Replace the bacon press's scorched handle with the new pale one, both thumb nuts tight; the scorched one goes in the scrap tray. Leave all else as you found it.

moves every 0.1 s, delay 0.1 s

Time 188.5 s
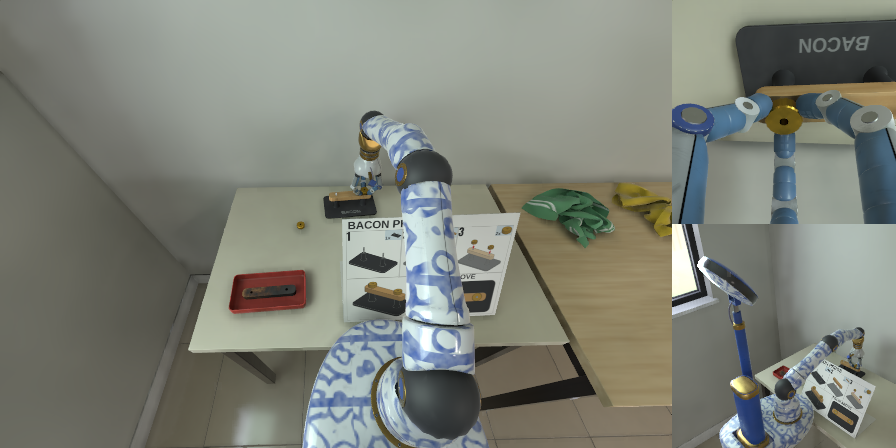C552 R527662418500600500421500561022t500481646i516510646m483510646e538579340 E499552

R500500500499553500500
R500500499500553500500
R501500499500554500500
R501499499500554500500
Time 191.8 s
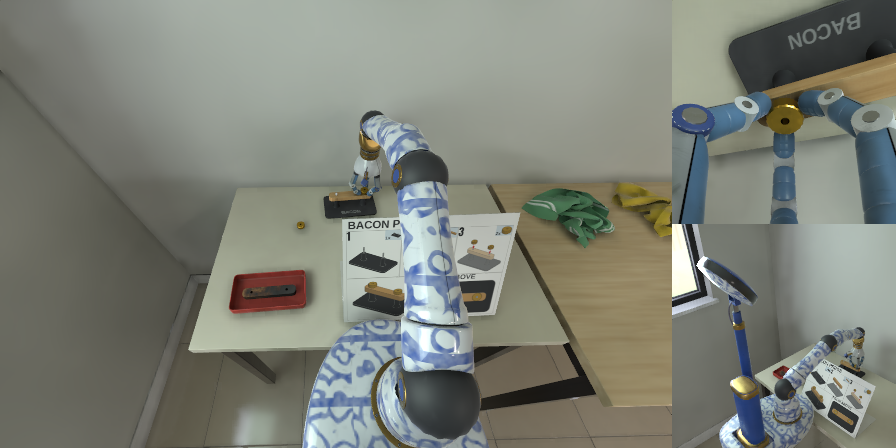C552 R527663418500600500426500567025t500480647i519510647m482511647e538579340 E499552

R499500500500516500500t500513493i481490489m517490490
R500500500500519500500i480491489m516489490
R500499500500520500500i481492490m515489491
R500499500500520500500
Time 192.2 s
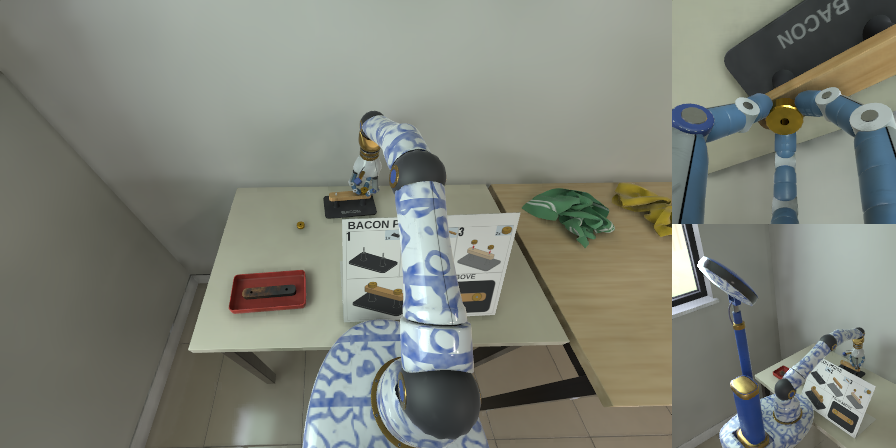C552 R527663418500600500448500585022t500481646i518508646m485511645e536579340 E499552

R500499500500520500500i480494490
R500499499500520500500m513488492
R500499499500520500500
R500499500500520500500
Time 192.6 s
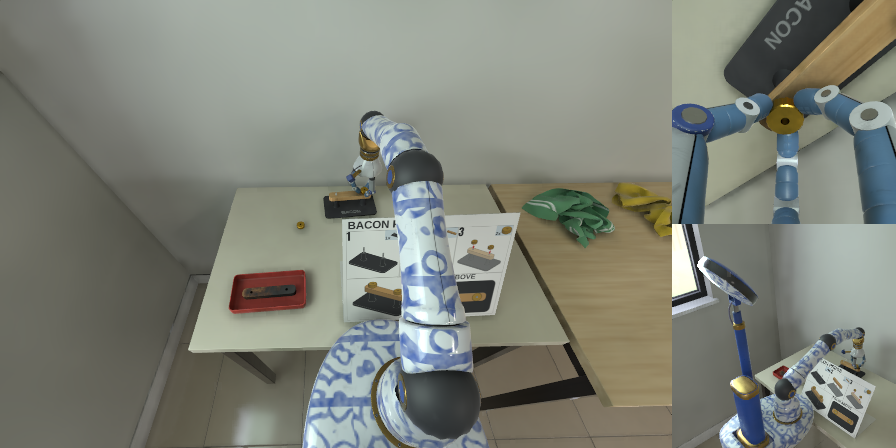C552 R527663418500600500471500596022t500482646i519506646m486512645e535578340 E499552

R500499500500515500500t500512494i479497490m511485492
R500499500500510500500
R500499500500508500500
R500499500500507500500i478498490m511484491
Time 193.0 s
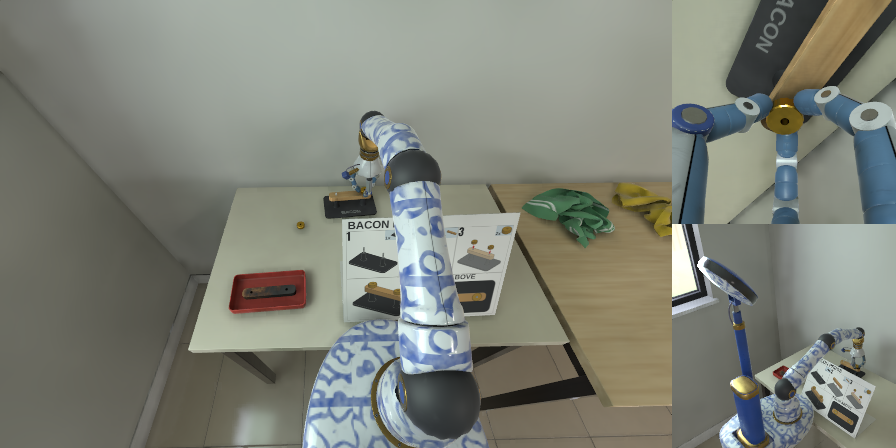C552 R527663418500600500490500600022t500481646i518507646m485511645e534578340 E499552

R500499500500507500500
R500499500500507500500
R500499500500507500500
R500499500500507500500
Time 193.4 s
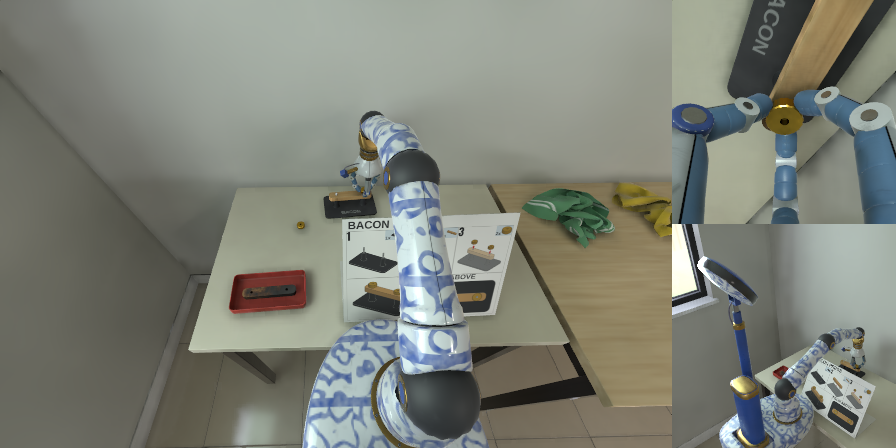C552 R527663418500600500500500600022t500481646i518507646m485511645e534578340 E499552

R500499500500507500500i478499491m511483492
R500499500500507500500
R500499500500507500500
R501500500500507500500
